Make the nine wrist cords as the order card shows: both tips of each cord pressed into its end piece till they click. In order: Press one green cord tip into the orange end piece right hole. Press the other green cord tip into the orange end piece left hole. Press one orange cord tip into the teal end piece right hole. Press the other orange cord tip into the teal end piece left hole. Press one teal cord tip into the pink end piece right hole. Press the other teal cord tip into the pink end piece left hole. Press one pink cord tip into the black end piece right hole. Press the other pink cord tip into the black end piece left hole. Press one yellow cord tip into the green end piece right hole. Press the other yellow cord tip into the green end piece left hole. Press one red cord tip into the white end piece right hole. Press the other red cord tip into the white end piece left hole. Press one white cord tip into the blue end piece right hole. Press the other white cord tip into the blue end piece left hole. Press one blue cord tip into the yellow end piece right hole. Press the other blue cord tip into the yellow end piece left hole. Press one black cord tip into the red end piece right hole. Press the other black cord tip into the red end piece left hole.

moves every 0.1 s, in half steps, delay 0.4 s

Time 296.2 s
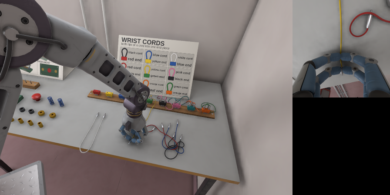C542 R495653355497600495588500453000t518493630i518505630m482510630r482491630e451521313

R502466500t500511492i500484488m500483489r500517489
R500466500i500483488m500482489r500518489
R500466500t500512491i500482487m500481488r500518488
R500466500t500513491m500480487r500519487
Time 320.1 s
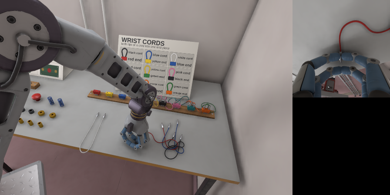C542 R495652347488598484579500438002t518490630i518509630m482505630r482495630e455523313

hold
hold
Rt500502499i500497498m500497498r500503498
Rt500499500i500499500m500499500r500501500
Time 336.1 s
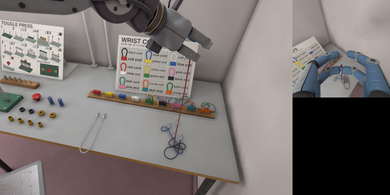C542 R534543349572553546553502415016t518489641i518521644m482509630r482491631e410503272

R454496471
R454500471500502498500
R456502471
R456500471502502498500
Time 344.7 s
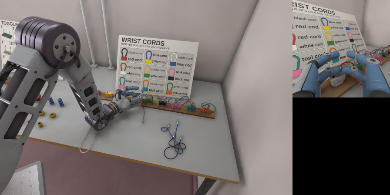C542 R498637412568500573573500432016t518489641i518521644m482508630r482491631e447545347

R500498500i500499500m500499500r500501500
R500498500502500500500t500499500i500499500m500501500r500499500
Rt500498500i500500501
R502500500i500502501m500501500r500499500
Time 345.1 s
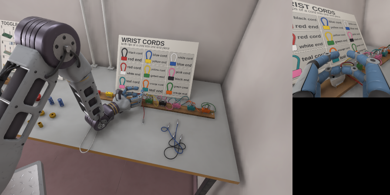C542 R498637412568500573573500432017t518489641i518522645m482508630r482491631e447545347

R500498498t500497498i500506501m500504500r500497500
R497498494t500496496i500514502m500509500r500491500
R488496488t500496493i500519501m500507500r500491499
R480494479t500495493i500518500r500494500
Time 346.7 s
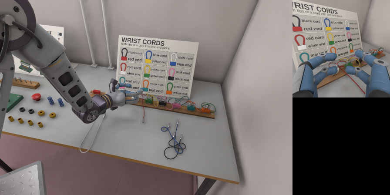C542 R493623401563524574577488438044t518482631i518543645m482517630r482483631e437522325

R516466463456482503500i500498496
R517474457452480502500i500498496
R518482452456486514500i500497496
R516490451460496525500
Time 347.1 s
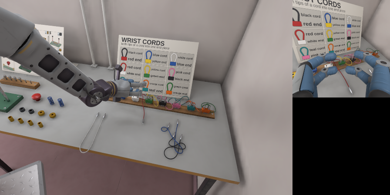C542 R496613396556546569583477449041t518482631i518539641m482517630r482483631e431511306

R516498449457490522500i500497496
R516504449450478515500
R516508451448474515500i500497496
R516508453446476519500i500497497
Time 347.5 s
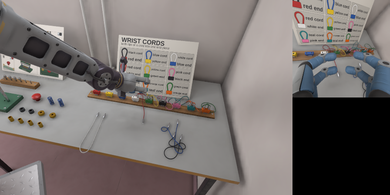C542 R499609387545568557589469467037t518482631i518536636m482517630r482483631e426507294

R514510453448478525500i500497498
R514510453450478527500i500497499
R513510457454480528500
R512510463460482525500i500497500
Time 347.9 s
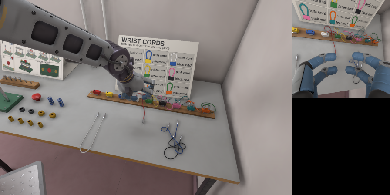C542 R502610376530589536595472489034t518482631i518533632m482517630r482483631e428507293

R508510474469488520500i500497500
R504506485480492514500i500497500
R503504493489496508500i500497500
R502502498i500497500
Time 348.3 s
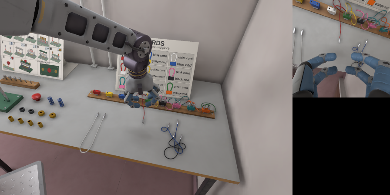C542 R504612366509599507599490510031t518482631i518530630m482517630r482483631e436511299

Ri500497500
Ri500497500
Ri500497500
Ri500497500
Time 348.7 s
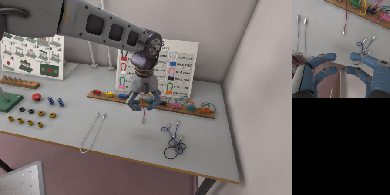C542 R505613363501600495599500516028t518482631i518526630m482517630r482483631e442514305

Ri500497500
Ri500497500
Ri500497500
R500512514500508500500i500497500
R503530542500518500500
R505546564500526500500
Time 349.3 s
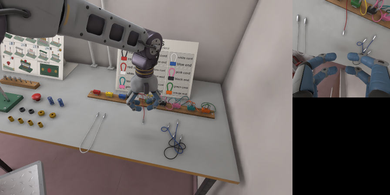C542 R505613363501600495599500516023t518482631i518521630m482517630r482483631e443514305

R504550572500526498500
R502540557500518498500
R501522530500508500500
hold
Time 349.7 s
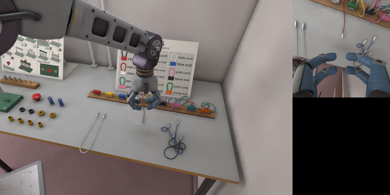C542 R505617368500600495600500508020t518482631i518518630m482517630r482483631e444516308

R500500500502500500500
hold
hold
hold
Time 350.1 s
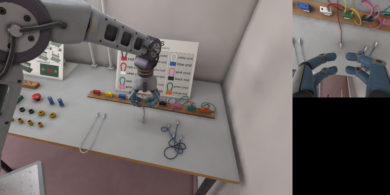C542 R506624378500600494600500497019t518482631i518518630m482517630r482483631e449522317

R501512504502502500500
R502530510504504497500
R501560518503506495500
R500582526503508495500
R501598528502506500500
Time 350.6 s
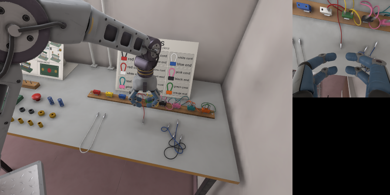C542 R505624378500600495600500498019t518482631i518518630m482517630r482483631e449522316

R500596524498504502500
R500576514497502505500
R501550506496500503500
R502532500
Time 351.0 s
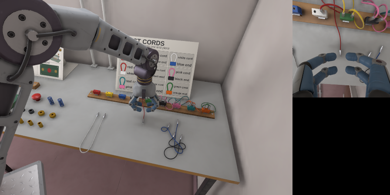C542 R506637382502600497600498493019t518482631i518518630m482517630r482483631e451525320

R500528500
R500524500
R500520500
R500512500
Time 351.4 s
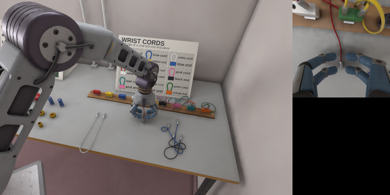C542 R506650384500600495600500492019t518482631i518518630m482517630r482483631e457533328

hold
Rt500499501m500499500r500501500
Rt500502500i500496499m500495498r500505498
Rt500505498i500492497m500491496r500509496
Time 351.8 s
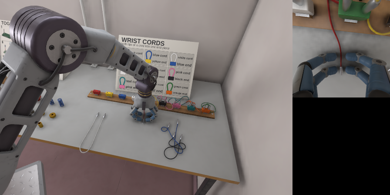C542 R506655384500600495600500492019t518483630i518518630m482517630r482483631e458535330

Ri500491497m500491496r500509496
Rt500504499
R500500500t500502500m500497499
R500496500t500502501i500499501m500497500r500503500
R500490500t500502501i500499501r500504500
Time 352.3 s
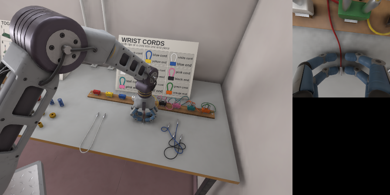C542 R506655384500600496600500492014t518484629i518515629m482513629r482487629e458535330

R500486500i500499501m500496500
R500488500t500502500i500498500m500495499r500505499
Rt500502500i500498500
Rr500505498
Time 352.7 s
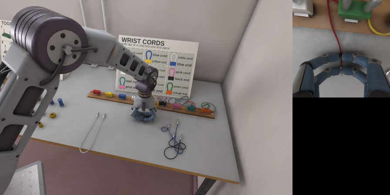C542 R506655384500600495600500492004t518489628i518509627m482510628r482490628e458535330

hold
hold
hold
R500492500t500502499i500497498m500492496r500508496
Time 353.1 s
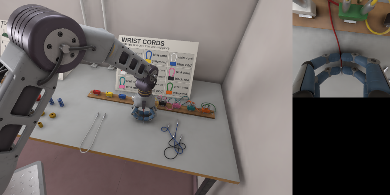C542 R506653384500600495600500492000t518491628i518507628m482510630r482491630e457534329

R500482500t500507496i500490494m500486491r500514491
R500474500i500490493m500485490r500515490
R500472500t500506497i500491495m500485491r500515491
R500468500t500502500i500497500m500491496r500509496
R500466500t500497502i500503502m500497499r500503499
R500466500
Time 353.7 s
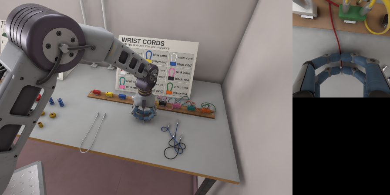C542 R506651384500600495600500492000t518493628i518505627m482510630r482491630e457534329

R500466500
R500466500t500503498i500496498m500492495r500508495
R500466500t500511493i500485490m500480487r500519487
R500466500t500513491i500481487m500478484r500522484
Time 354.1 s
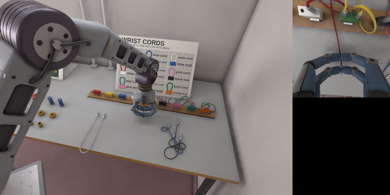C542 R506645384500600495600499492000t518493629i518506628m482510630r482491630e455531326

R500468500t500509493i500486490m500479485r500521485
R500470500t500504497i500492495m500485490r500516490
R500472500t500499500i500498499m500490495r500510495
R500476500t500496502i500505502m500497498r500504498
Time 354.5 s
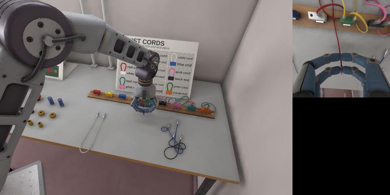C542 R506638384500600495600500492000t518493628i518505627m482509630r482491630e453529324

R500480500t500496502
R500484502m500497498
R500488500t500506496i500491494m500486491r500514491
Rt500515489i500479484m500476481r500524481
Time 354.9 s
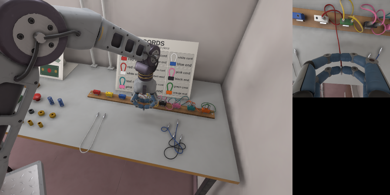C542 R506632384500600495600500492000t518493628i518505627m482509631r482491631e452527323

Rt500517488i500477481m500472477r500528477
Rt500512492i500482486m500474479r500526479
Rt500507495i500487491m500478484r500522484
Rt500503498i500492495m500483489r500517489
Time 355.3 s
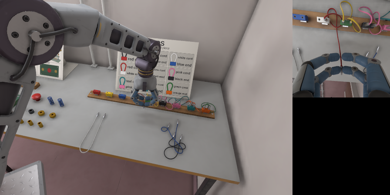C542 R506628384500600495600500492001t518491629i518508628m482510631r482491631e451526322

Rt500499501i500498499m500489494r500511494
Rt500495502i500504502m500495497r500505497
R502500500t500495502i500506502m500497498r500503498
Ri500505502
Rt500506497i500492495m500486491r500514491
Rt500515490i500480485m500476481r500524481
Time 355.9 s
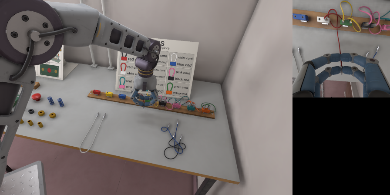C542 R506628384500600495600500492000t518493627i518505627m482509631r482491631e451526322

Rt500518487i500475480m500471475r500529475
Rt500513491i500481485m500472477r500528477
R499524496t500508495i500485490m500476483r500524483
R498570488t500504498i500491494m500481488r500519488
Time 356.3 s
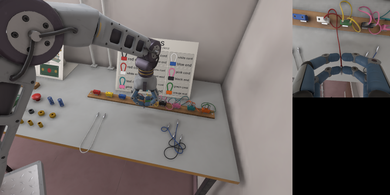C542 R506628384500600495600500492000t518492627i518506626m482510630r482491631e451526322

R497604484498498500500t500500499i500496498m500487492r500513492
R496606490t500496502i500502501m500493496r500507496
R498580486500498500500t500494503i500507503m500497498r500503498
R497548470
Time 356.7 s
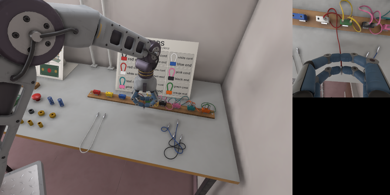C542 R506631384500600495600500492000t518494626i518505626m482509631r482491631e451526322

R498522454t500501500i500499500m500492495r500508495
R495510448t500511493i500485490m500481486r500520486
R495508448t500518487i500474480m500472476r500528476
R496508452t500516488m500471474r500529474
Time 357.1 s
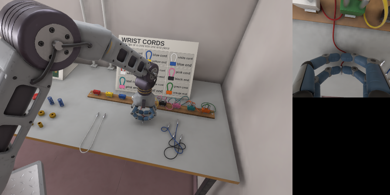C542 R505650381500600494600500493002t518490629i518508628m482509631r482491631e456532327

R497508458t500510493i500483487m500474479r500526479
R499506468t500506496i500488492m500479485r500521485
R500502478t500502499i500494496m500484490r500516490
Rt500498501i500500499m500490494r500510494
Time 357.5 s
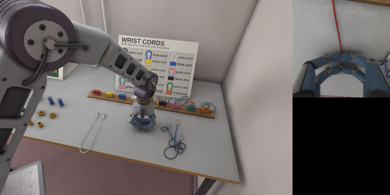C542 R505653370500600495600500493000t518494626i518505626m482510631r482491631e456529322

Rt500494503i500506503m500496498r500504498
Ri500507503m500497498r500503498
Ri500505503
Rt500502499i500497499m500492495r500508495
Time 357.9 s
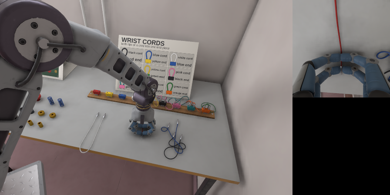C542 R504654364500600495600500493000t519494626i518505626m482509631r482491631e456527319

Rt500501499i500498499m500495496r500504496
Rt500496501i500504501m500502499r500497499
Rt500492503i500510503m500507500r500493500
Rm500508501r500492501
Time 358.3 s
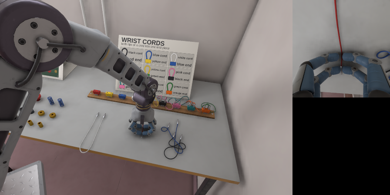C542 R504654364500600494600500493006t519488629i518511629m482510631r482491631e456527319

Rt500496501
Rt500499500
Rr500499500
hold
